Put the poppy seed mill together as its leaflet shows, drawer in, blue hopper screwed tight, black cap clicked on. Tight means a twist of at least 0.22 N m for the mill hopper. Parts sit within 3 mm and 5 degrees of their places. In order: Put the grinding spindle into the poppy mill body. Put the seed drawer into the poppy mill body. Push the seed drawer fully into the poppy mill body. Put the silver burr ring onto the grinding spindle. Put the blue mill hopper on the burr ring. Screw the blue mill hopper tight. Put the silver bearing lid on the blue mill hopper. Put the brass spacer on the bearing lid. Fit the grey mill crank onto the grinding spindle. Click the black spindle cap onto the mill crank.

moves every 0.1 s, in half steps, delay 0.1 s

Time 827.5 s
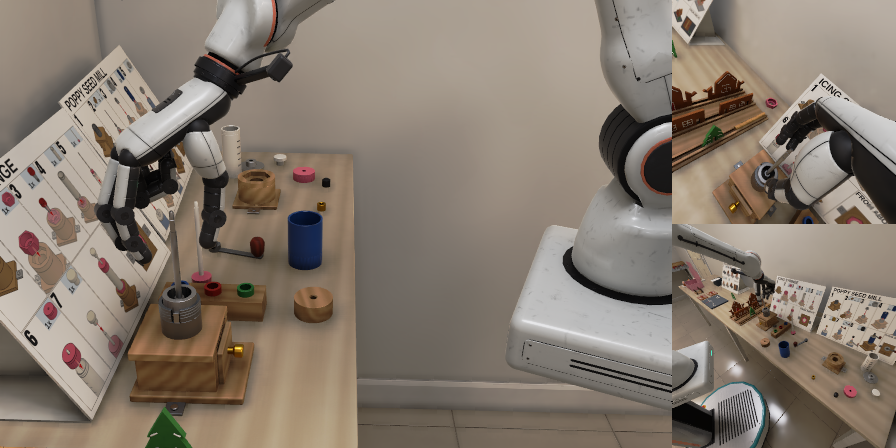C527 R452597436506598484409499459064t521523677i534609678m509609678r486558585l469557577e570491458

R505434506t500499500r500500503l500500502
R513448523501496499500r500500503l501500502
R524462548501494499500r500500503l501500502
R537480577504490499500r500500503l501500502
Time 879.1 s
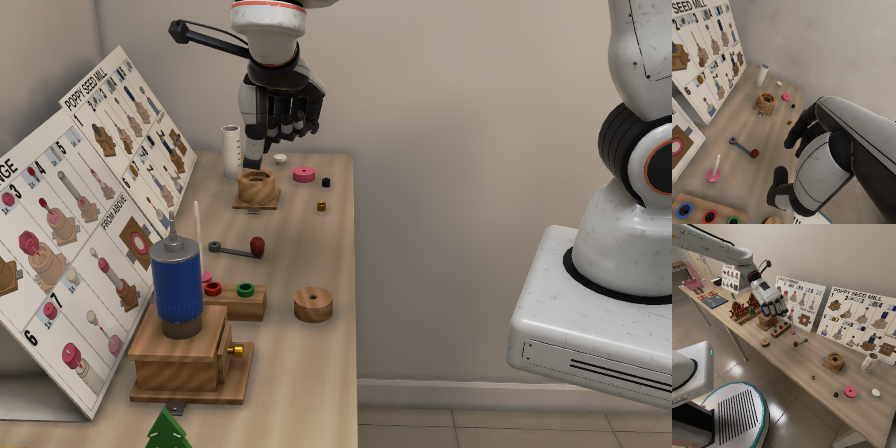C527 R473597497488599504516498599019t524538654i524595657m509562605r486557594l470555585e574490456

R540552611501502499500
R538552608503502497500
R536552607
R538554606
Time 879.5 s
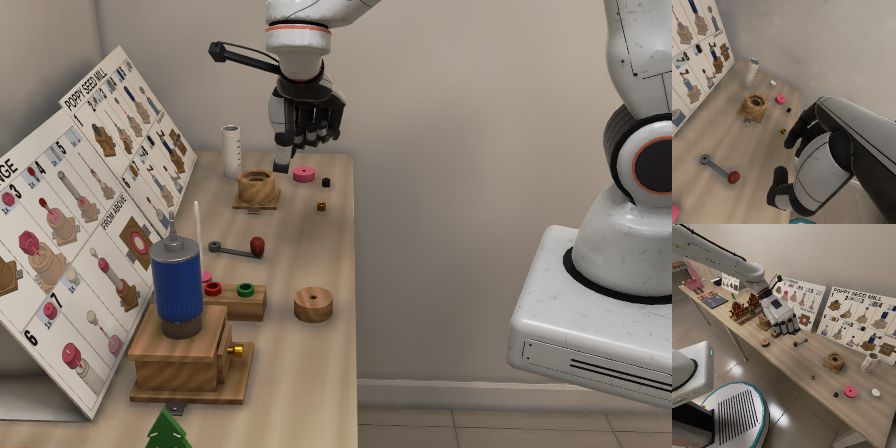C527 R482608521489599504516498599019t524538654i524595657m509562605r486557594l470555585e573490462

R539558607
R537560604503500497500
R537560604
R533560600
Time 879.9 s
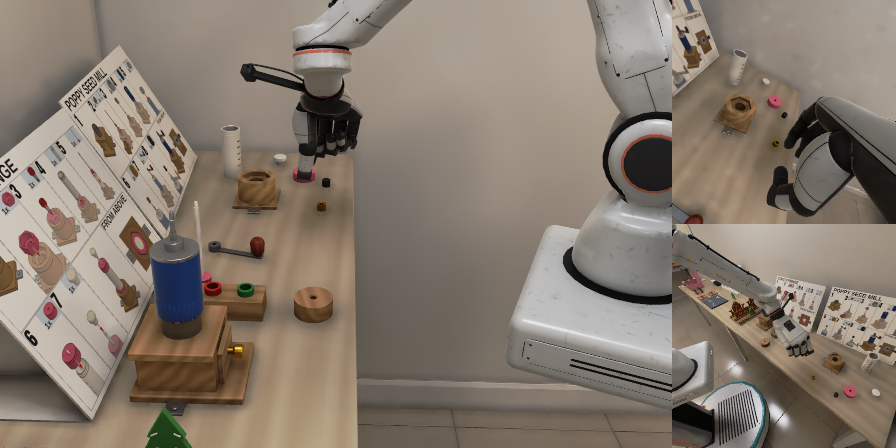C527 R490621544491600503515498599019t524538654i524595657m509562605r486557594l470555585e569493471

R532560592
R527556575
R522552558
R512540535
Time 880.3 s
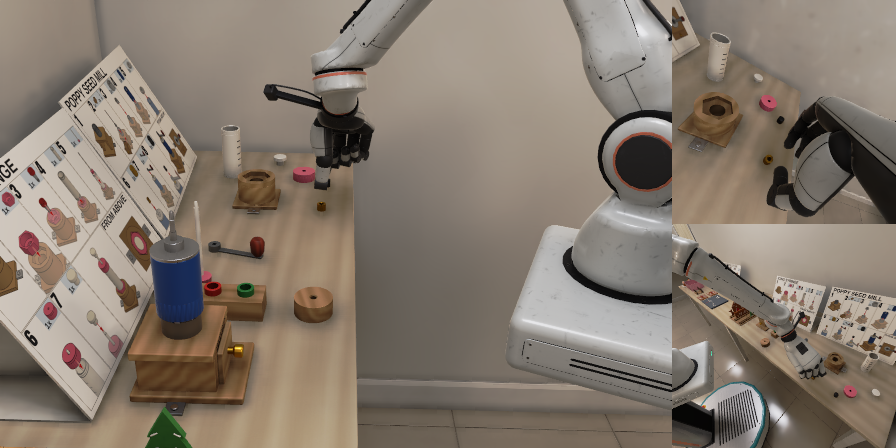C527 R496634563491600504515498599019t524538654i524595657m509562605r486557594l470555585e563499482

R505530517504502499500
R501514504
hold
hold
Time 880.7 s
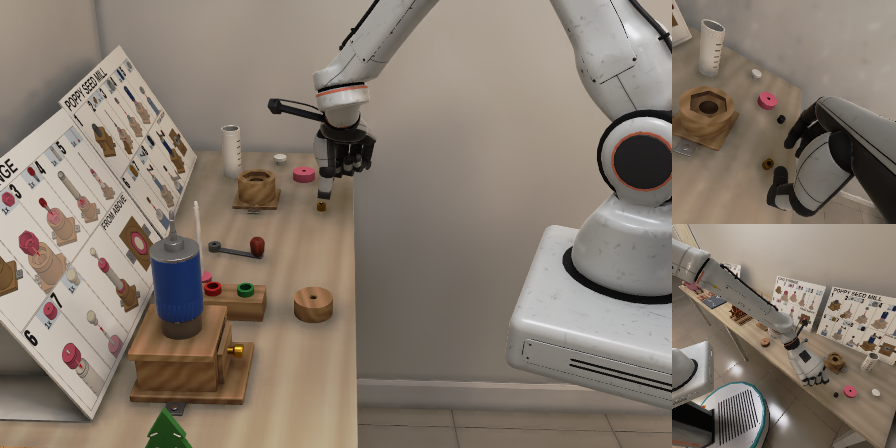C527 R497640567492600505516496599019t524538654i524595657m509562605r486557594l470555585e560503487

hold
hold
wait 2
R500500497
hold
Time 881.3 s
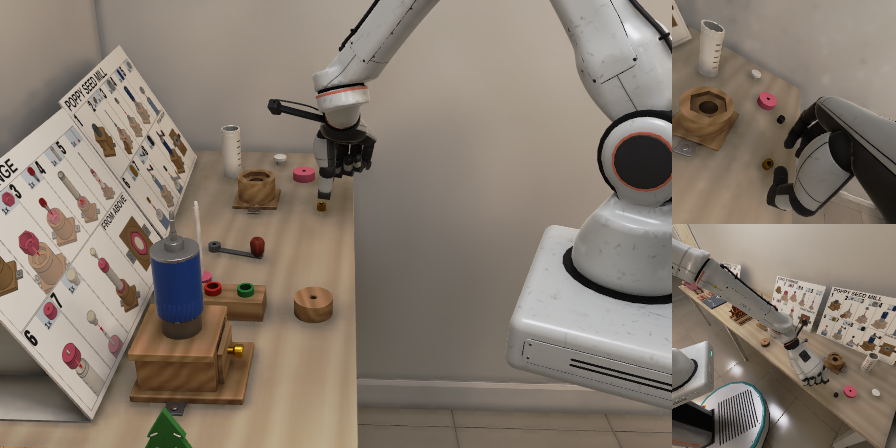C527 R497639567492600506516496599019t524538654i524595657m509562605r486557594l470555585e560503487

hold
hold
R494510503t500501500
R487524504t500503500i500497499m500500499r500501499l500501499
R490538501499500501500t500502501i500498500m500500501r500501500l500501500
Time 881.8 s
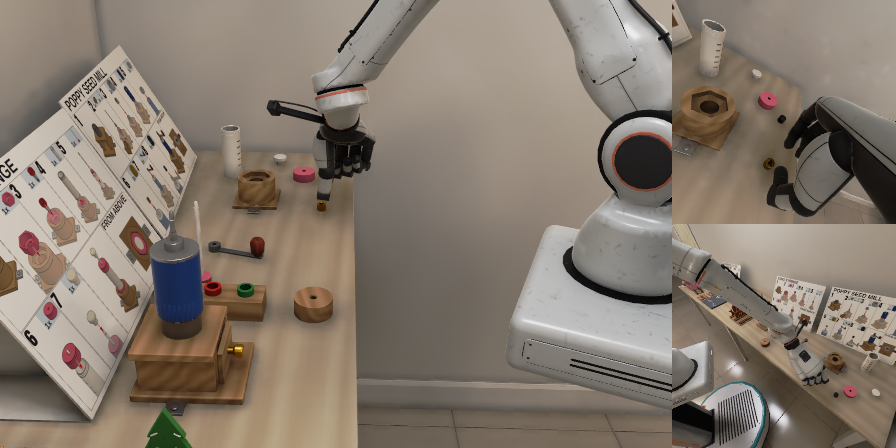C527 R497641567492599506516496599018t524538654i524595657m509562605r486557594l470555585e559503487

R494540500t500501500i500498499m499500500
R500534500501500501500t501504498i501495498m500500497r500500497l500500497
R500524500t500499500i500499500m500501500r500499500l500499500
R501512499t500502500i500497500m500500499r500500499l501500499
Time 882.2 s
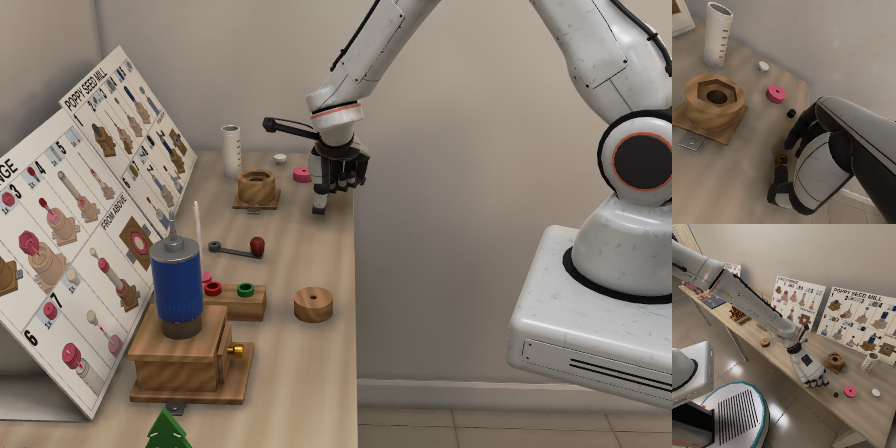C527 R495649567491599505516496599014t524541654i525592655m509561604r486558593l470556584e554508490

R501502499t500499501i499502501m500500503r500500502l501500502
Ri500501501m500500502
hold
Rt500503500i500497500
R500498497t500505500i500495500
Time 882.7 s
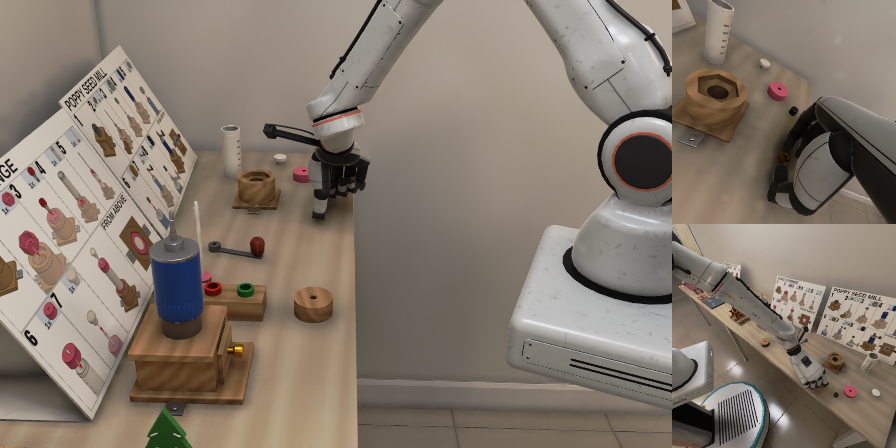C527 R495651567491599506516496599014t524542654i525592657m509562605r486557593l470556585e553509491

Ri500495500
R500500497i501495500
R501500499t500502501i501495500
Rt500502500i501495500
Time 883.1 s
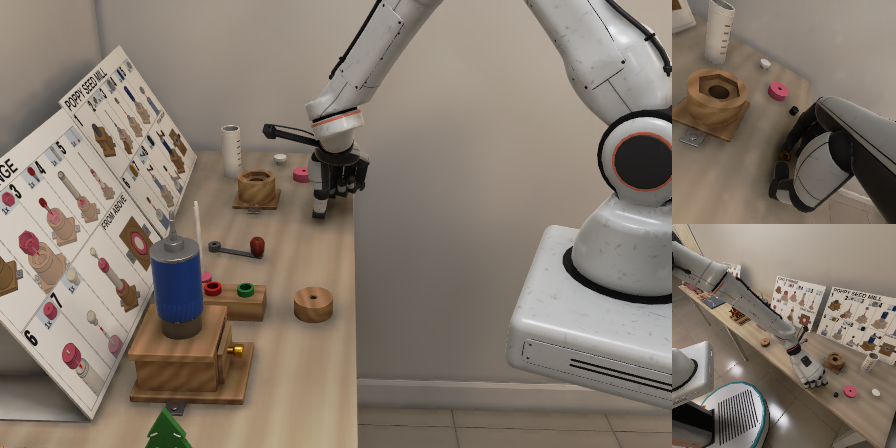C527 R494651567491599506516496599007t524546654i525587657m509562606r486557594l470556585e553509491

Rt500503500i500495500
Rt500499499i500499499
Rt500502499i500497498m500500498r500500499l500500499
Rt501505498i501495497m500499495r500500496l500500496
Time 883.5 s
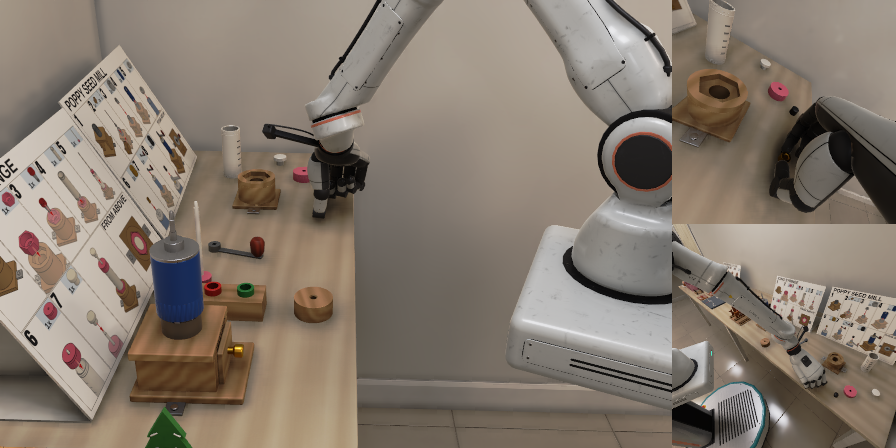C527 R494651567491599506516496599004t524547655i525583657m509562606r486557594l470556585e553509491

Rt501507498i501493497l501500496
Ri501494497m500500495r500500496l501501496
Rt501507497i501493497m500500495r500500496l501501496
R501496499r500500496
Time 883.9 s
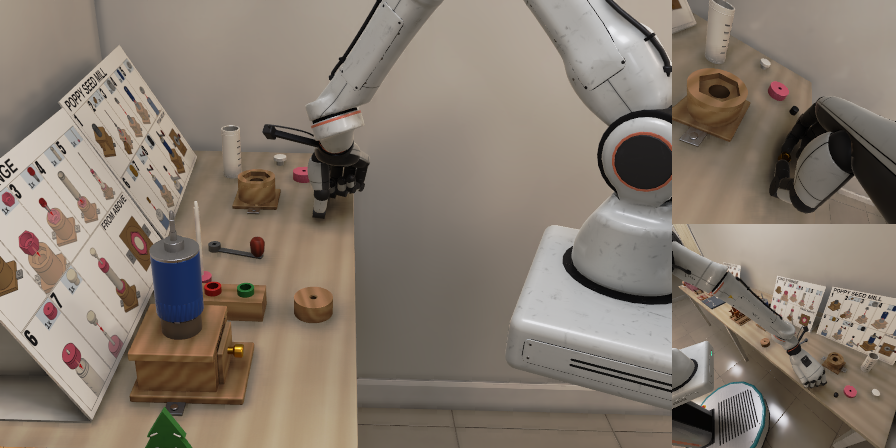C527 R494651567491599506516496599002t524548654i526582656m509561600r486557589l470556580e553509491

R501482499m500500496r500501496l500501497
R502466496m500500496r500501496l500501497
R495454480
R487448458m500501496r499501496l500501497
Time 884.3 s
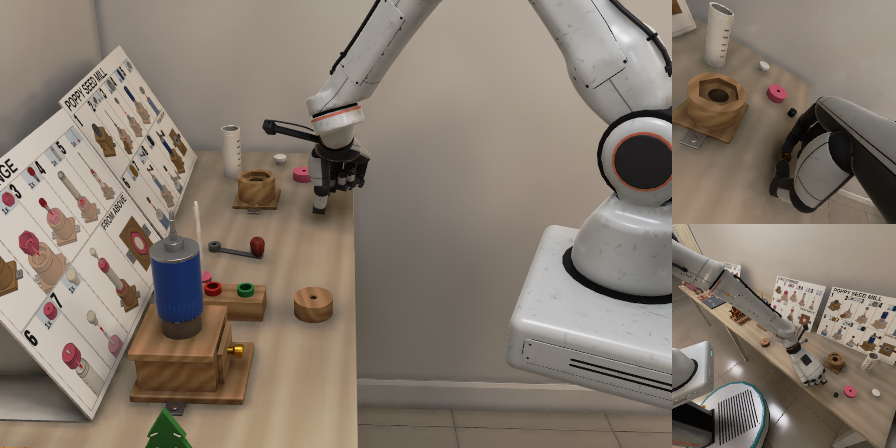C527 R495648566491599506516496599002t524548654i526582656m509561594r486558584l470558576e555507489

R478440431
R473436409
R469434396m500502498r500502499l500501499
R468434392
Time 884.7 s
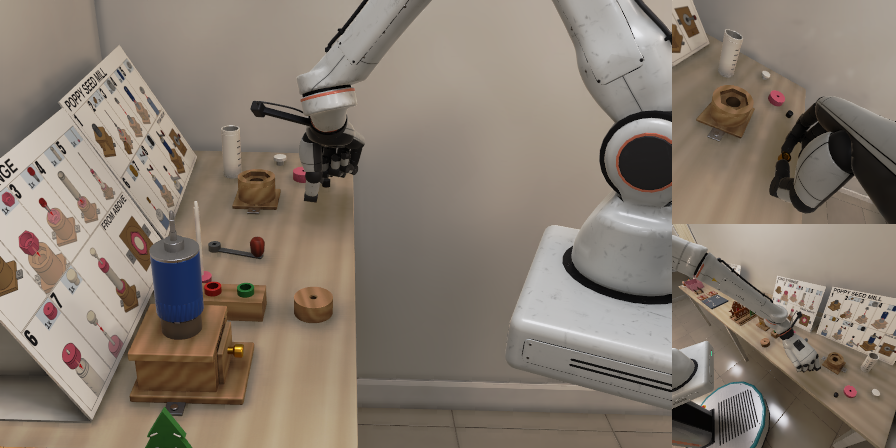C527 R490635553490599506516495599002t525549654i526582656m509562591r486558581l469559573e559500479

R466434390
R468434392r499502499
R466436390
R466436390
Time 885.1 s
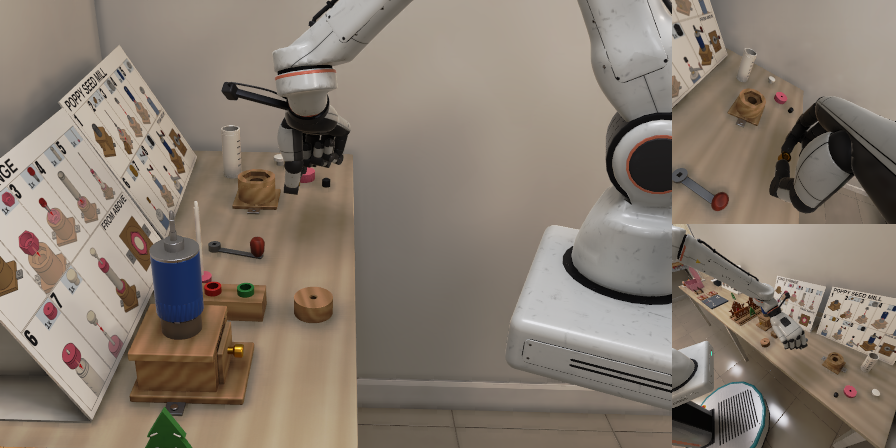C527 R482621529490599507517495598003t525549654i526582656m509564589r486560580l469560573e565494467

R466438390
R466438390
R468440389
R465438386
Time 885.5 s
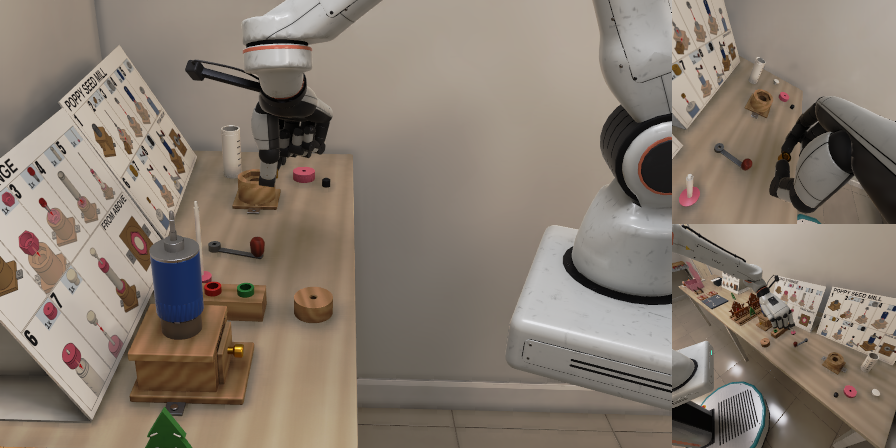C527 R475607505491599507517495598003t525549654i526582656m509564589r485561579l469560572e568492459

R465442389
R464444387
R465446386
R465448386
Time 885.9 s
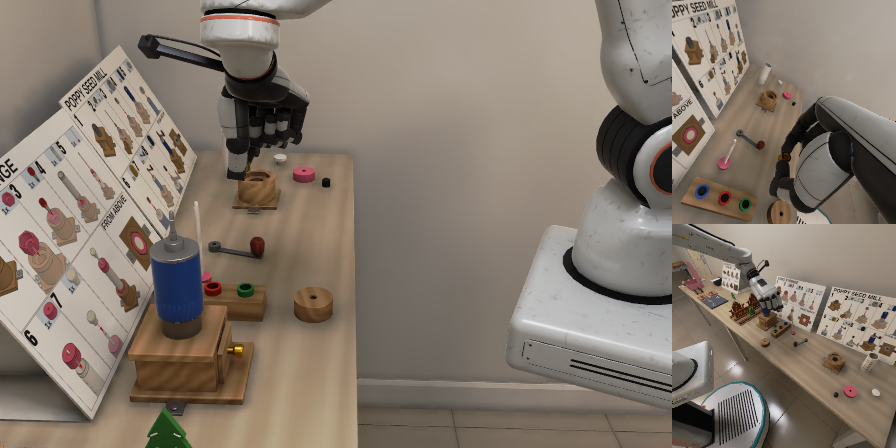C527 R467595481491599506517495599003t525549654i526582656m509564589r485561579l469560572e567492452

R465452383
R464458382
R465470389
R469482399
